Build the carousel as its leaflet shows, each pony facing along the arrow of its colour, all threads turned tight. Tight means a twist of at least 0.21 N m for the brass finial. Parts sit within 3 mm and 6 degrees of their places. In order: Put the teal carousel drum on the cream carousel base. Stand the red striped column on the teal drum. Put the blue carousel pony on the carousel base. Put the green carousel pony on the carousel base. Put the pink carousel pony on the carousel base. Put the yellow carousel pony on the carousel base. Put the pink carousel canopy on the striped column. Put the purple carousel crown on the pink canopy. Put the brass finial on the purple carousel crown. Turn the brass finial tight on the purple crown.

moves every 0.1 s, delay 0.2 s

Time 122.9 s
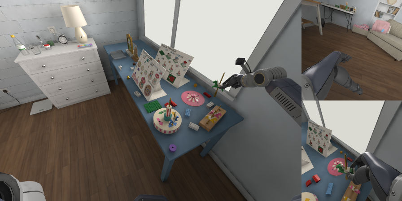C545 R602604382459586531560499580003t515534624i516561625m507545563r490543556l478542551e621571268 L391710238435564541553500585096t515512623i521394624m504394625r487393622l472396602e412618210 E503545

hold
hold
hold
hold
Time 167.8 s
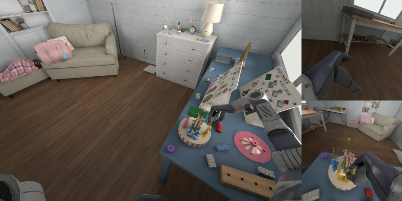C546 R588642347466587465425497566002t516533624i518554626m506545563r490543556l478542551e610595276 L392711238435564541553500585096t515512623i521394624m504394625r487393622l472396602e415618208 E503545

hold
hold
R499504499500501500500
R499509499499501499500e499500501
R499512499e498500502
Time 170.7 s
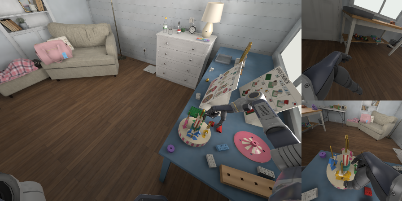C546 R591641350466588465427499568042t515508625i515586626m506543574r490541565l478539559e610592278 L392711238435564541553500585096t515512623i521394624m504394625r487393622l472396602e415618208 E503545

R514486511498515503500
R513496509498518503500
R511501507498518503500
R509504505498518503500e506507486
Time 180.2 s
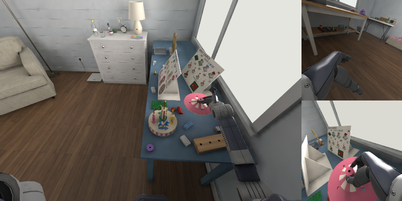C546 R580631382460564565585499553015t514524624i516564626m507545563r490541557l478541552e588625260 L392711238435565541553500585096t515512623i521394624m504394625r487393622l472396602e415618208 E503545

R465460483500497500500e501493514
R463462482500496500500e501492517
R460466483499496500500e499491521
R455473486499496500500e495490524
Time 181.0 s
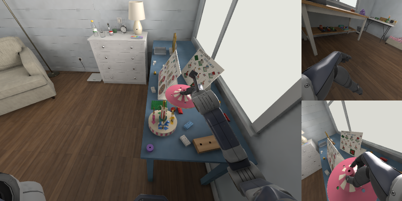C546 R541602369456564562581499559015t516525624i516565626m507545563r490543556l478542551e582619278 L392711238435565541553500585096t515512623i521394624m504394625r487393622l472396602e415618208 E503545

R466511496e485501507
R480514497e491504499
R491513498e497505495
R498508498500499500500
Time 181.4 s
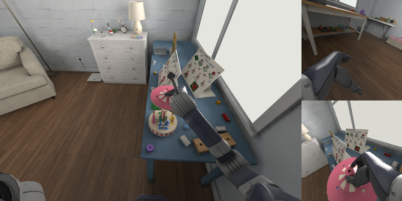C546 R525604367455565562580499559015t516525624i516565626m507545563r490543556l478542551e577618282 L393711238436565541553500585096t515512623i521394624m504394625r487393622l472396602e415618208 E503545

hold
hold
hold
hold
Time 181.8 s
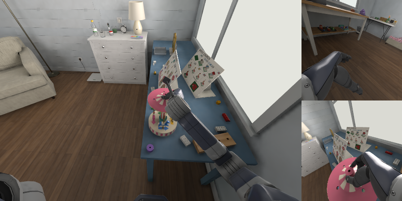C546 R523608367455565561580499560015t516525624i516565626m507545563r490543556l478542551e576620280 L393711238435565541553500585096t515512623i521394624m504394625r487393622l472396602e415618208 E503545

hold
R502499499
hold
R501499499
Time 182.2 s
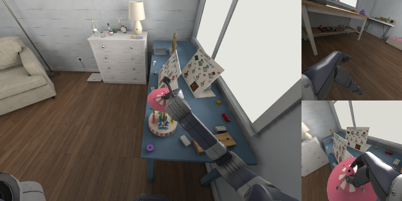C546 R523608367455565561580499560015t516525624i516565626m507545563r490543556l478542551e576620280 L393711238435565541553500585096t515512623i521394624m504394625r487393622l472396602e415618208 E503545

hold
hold
R500501499501503500500
R500503498501506500500
R500506498
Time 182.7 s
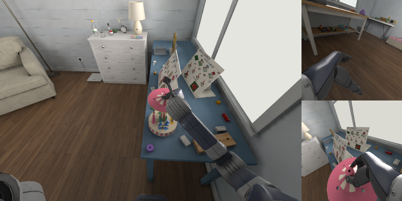C546 R523608367455565561580499560015t516525624i516565626m507545563r490543556l478542551e576620280 L393711238435565541553500585096t515512623i521394624m504394625r487393622l472396602e415618208 E503545

R500508498500502500500
R501512499
R501517499
R501519499
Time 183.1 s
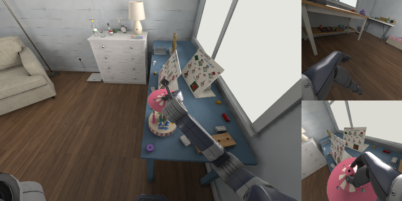C546 R523611367458564564583499555015t516525624i516565626m507545563r490543556l478542551e575621279 L393711238436565541553500585096t515512623i521394624m504394625r487393622l472396602e415618208 E503545

R501519498
R500519499e502506489
R500518499e502505491
R501514499e501505492
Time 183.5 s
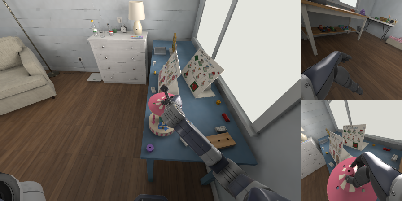C546 R523619367459564564583499555015t516525624i516565626m507545563r490543556l478542551e574624274 L393711238435565541553500585096t515512623i521394624m504394625r487393622l472396602e415618208 E503545

R501510499
R501505499
hold
hold
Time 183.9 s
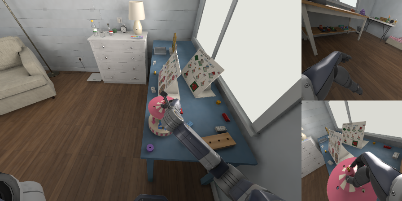C546 R523626367459564564583499555015t516525624i516565626m507545563r490543556l478542551e574626271 L393711238435565541553500585096t515512623i521394624m504394625r487393622l472396602e415618208 E503545

R500501499
R500504499500499500500
R500505498
R501504498
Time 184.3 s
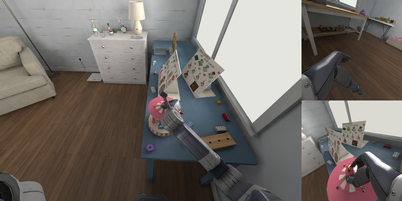C546 R523627367458564564583499555015t516525624i516565626m507545563r490543556l478542551e574627270 L393711238435565541553500585096t515512623i521394624m504394625r487393622l472396602e415618208 E503545

R501502499
hold
hold
Rt502513497i502485496
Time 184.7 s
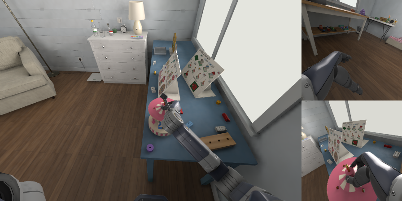C546 R523628367458564564583499556015t516525624i516565626m507545563r490543556l478542551e574627269 L393711238435565541553500585096t515512623i521394624m504394625r487393622l472396602e415618208 E503545

Rt500505499i500495499
Rt500499500i500501500
Rt500498500i500502500
Rt500497500i500503500
Rt500496500i500504500
Rt500489500i500513499m500499505r500500503l500498504
Rt500482500i500519499m500498507r500499503l500499503
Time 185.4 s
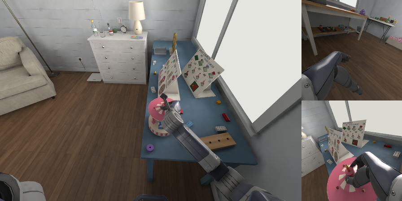C546 R523628367458564564583499556020t515522624i515568626m507545563r490543556l478542551e574627269 L393711238435565541553500585096t515512623i521394624m504394625r487393622l472396602e415618208 E503545

Rt500482500i500520499m500498507r500498507l501498506
Rt500490500i500512500m499500506r500499504l501500503
Rr500499503l500500503
Rm500501503r500500502l500500502
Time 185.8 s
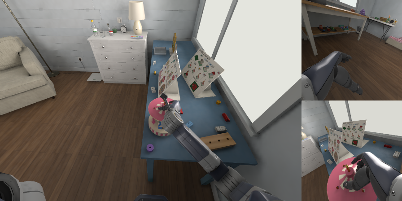C546 R523628367458564564583499556049t515502625i515590625m507543571r490541562l479540556e574627269 L393711238435565541553500585096t515512623i521394624m504394625r487393622l472396602e415618208 E503545

R501498498
R504493493r500500502
R508485487r500500502l501500501
R512474483
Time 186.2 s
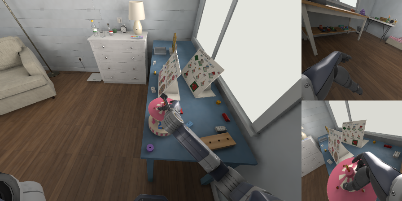C546 R523628366458564564583499556050t515502625i515591626m506544574r490541564l478540558e574627269 L393711238435565541553500585096t515512623i521394624m504394625r487393622l472396602e415618208 E503545

R513465483500499500500r500500502e508496502
R510456488500498500500l500499501e511489516
R507449495500497500500e510481529
R503447500500497500500e507475538
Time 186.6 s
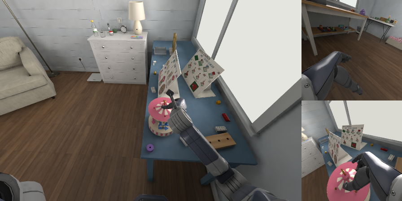C546 R528616360457564563582499557050t515502625i515591626m507544574r490541566l479540559e576627268 L393711238435565541553500585096t515512623i521394624m504394625r487393622l472396602e415618209 E503545

R500447504500497500500e504471540
R498446506500496500500e501467540
R498446508500496500500e500464538
R498446507500495500500e499463534
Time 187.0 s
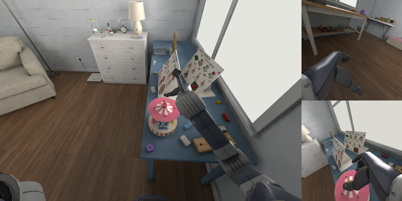C546 R529590361454564561579499561050t515502625i515591626m507544574r490541566l479539560e579613287 L393711238435565541553500585096t515512623i521394624m504394625r487393622l472396602e415618208 E503545

R499447504500493500500e499464528
R503451496500489500500e504470519
R506459486500486501500e509478510
R510475476501484501500e514493498
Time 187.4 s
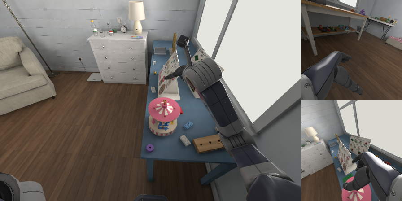C546 R528570363449565556574499568050t515502625i515591626m507544574r490541566l479539560e579601297 L393711238435565541553500585096t515512623i521394624m504394625r487393622l472396602e415618208 E503545

R512491469501482500500
R513506464500481500500
R514515461500481500500
R514522460500481500500
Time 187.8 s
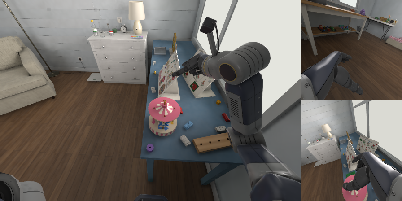C546 R532562350435564540551499586050t515502625i515591626m507544574r490541566l479539560e585599295 L392711238435565541553500585096t515512623i521394624m504394625r487393622l472396602e415618208 E503545

R513527459500482500500
R511532461499482500500
R509536463499483500500
R506541468500484500500
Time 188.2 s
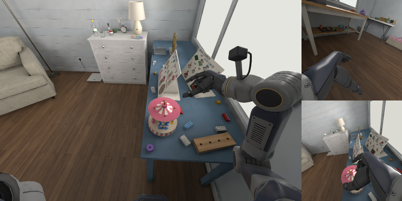C546 R537573332426564521526499597050t515502625i515591626m507544574r490541566l479539560e588615279 L392711238435565541553500585096t515512623i521394624m504394625r487393622l472396602e415618208 E503545

R502545473500485500500
R498547479499487500500
R495549485499489499500
R492551492500491499500
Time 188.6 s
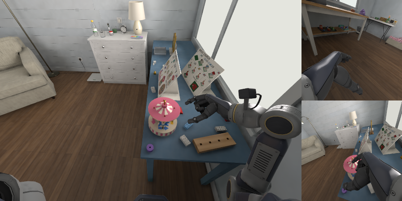C546 R539590320423564506507499600050t515502625i515591626m507544574r490541566l479539560e580628262 L392711238435565541553500585096t515512623i521394624m504394625r487393622l472396602e415618208 E503545

R489552497500493500500
R486552502500496500500
R485551506500497499500
R484550508
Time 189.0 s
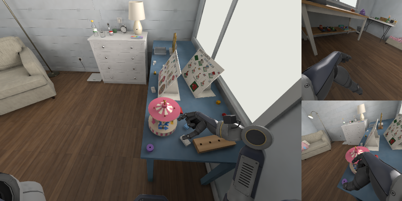C546 R534615318423563496494500600050t515502625i515591626m507544574r490541566l479539560e559636240 L393711238435565541553500585096t515512623i521394624m504394625r487393622l472396602e415618209 E503545

R483549509500499499500
R482549509
R481548508500499500500
R479547507
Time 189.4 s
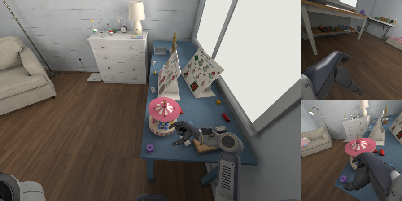C546 R527634321424564493492500600050t515502625i515591626m507544574r490541566l479539560e552636232 L393711238435565541553500585096t515512623i521394624m504394625r487393622l472396602e415618209 E503545

R479545506
R480538504501500499500
R482530502
R486520500500500500500
